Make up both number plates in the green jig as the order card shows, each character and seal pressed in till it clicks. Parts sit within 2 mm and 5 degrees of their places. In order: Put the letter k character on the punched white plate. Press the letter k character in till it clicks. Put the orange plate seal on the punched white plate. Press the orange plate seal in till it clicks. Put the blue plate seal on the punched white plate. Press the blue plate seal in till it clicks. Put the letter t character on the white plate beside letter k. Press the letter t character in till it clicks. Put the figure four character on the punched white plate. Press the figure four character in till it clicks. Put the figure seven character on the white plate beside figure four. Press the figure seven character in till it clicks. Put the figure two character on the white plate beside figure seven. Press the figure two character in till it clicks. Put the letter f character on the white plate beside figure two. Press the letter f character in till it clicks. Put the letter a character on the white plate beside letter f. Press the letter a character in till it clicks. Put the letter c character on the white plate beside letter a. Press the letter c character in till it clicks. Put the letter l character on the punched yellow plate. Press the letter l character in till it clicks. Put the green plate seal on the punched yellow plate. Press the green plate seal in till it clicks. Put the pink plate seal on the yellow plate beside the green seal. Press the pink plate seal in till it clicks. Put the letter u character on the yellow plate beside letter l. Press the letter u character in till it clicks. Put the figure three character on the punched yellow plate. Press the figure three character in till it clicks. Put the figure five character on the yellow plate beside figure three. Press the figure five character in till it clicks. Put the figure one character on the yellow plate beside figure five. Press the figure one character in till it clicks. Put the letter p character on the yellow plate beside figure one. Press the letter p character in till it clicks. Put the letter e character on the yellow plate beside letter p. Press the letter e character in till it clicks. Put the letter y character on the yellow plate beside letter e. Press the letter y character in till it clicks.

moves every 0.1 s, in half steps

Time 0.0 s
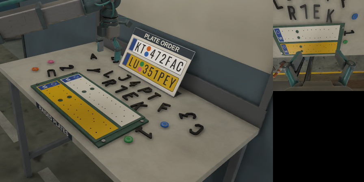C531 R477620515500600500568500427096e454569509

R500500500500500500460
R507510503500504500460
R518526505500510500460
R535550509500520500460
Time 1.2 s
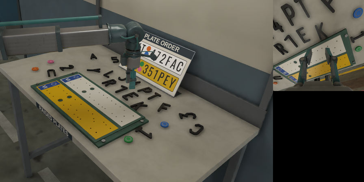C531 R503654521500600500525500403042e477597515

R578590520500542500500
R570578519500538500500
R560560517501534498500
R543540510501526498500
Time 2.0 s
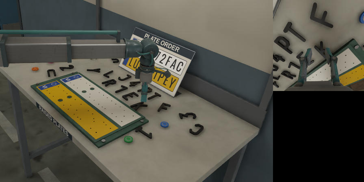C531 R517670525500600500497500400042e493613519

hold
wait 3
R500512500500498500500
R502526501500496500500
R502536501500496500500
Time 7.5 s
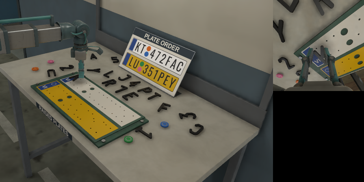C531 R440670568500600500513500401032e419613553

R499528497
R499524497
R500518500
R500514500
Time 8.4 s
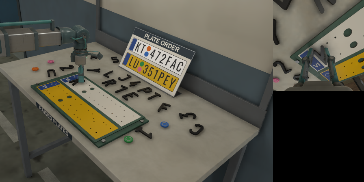C531 R440675567500600500513500401032e419617553

hold
hold
hold
hold
R500496500
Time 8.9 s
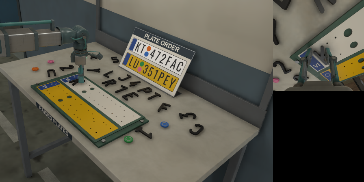C531 R440676567500600500513500401040e419617553

R500488500
R492486488
R476490469
R470496462
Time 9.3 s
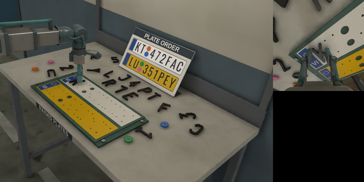C531 R437674565500600500513500401040e418616551

R477498472
hold
hold
R501500498500500500496
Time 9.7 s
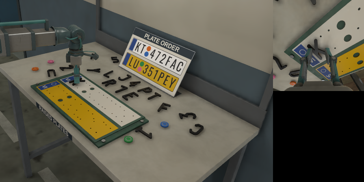C531 R435674562500600500513500401040e415616548

hold
hold
hold
R500504500
R500510500
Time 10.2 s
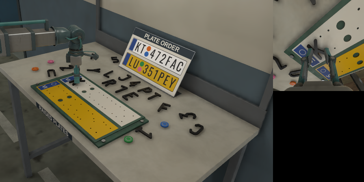C531 R435674562500600500513500401036e415616547

R500520500
R500528500
R499534502
R499534502
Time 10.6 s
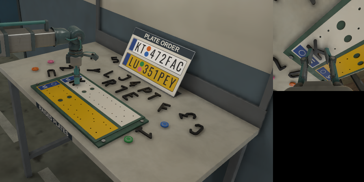C531 R435675562501600501513500401037e415617547

hold
R499532502
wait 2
R499510502499500502503
R497488503
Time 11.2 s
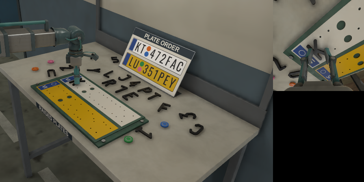C531 R435675562501600500513500401037e415617548

R478472513499500502503
R455458523500498500500
R420462540500496500500
R395476554500494500503
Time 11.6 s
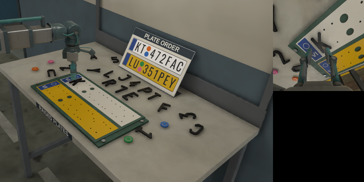C531 R429669565500600500514500401040e409612550

R374488565500494500500
R362494569500494500500
R358500572500494500500
R359502572500494500500
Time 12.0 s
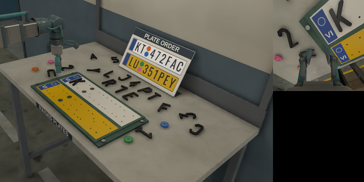C531 R407668577501600500517499401043e389611559

R359502572502494501500
R361502571501494503500
R377506562501494503500
R399512551
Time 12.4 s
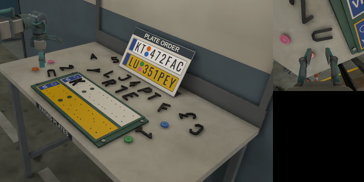C531 R386668588501600500520500402043e370611568

R428514536502496501500
R455512523
R478508513
hold
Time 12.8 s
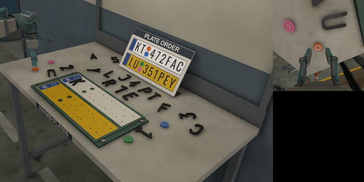C531 R374670594501600500522500403043e362613572

R497502501499500502500
hold
hold
hold
hold
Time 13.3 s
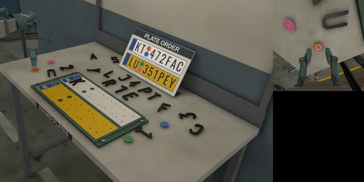C531 R373670594500600500522500403043e362613572

R500514500
R499526502
R499534502
R499534502
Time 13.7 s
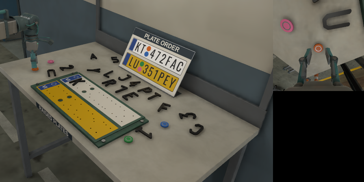C531 R373674594500600500522500403043e362616572

R500530500
R500526500
hold
hold
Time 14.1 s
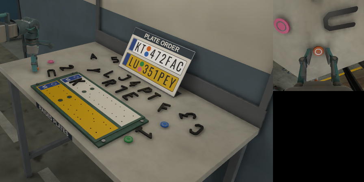C531 R373678594500600500522500403043e362619572

hold
R500500500500500500460
R500500500500500500460
R500500500500500500460
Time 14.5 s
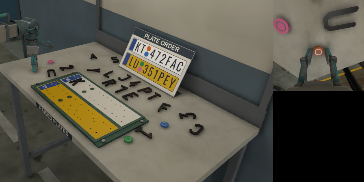C531 R373678594500600500522500403040e362619572

R500500500500500500465
hold
hold
hold
hold
